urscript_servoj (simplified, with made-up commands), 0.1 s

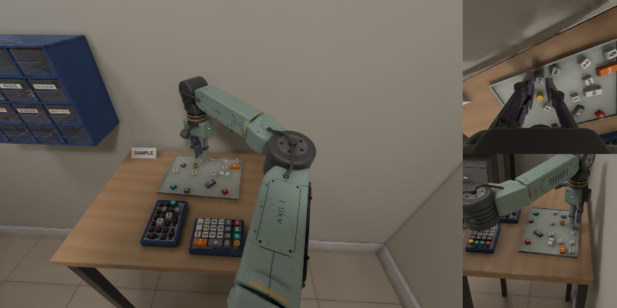R joints 32 98 -86 71 -83 97 -107, 843 49 42, 0 0 -100, -54 -84 0, 21. Torso joints 568. Base. Camera 242 -8 510, 78 -7 -62, -10 -100 0
servoj([0.5503, 1.7158, -1.4934, 1.2416, -1.4564, 1.6855, -1.8653])
rq_move(211)
set_torso([0.568])
set_base([0.000, 0.000, 0.0000])

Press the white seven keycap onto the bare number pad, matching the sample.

servoj([0.5499, 1.7079, -1.4989, 1.2454, -1.4619, 1.6773, -1.8623])
set_base([0.000, 0.000, 0.0003])
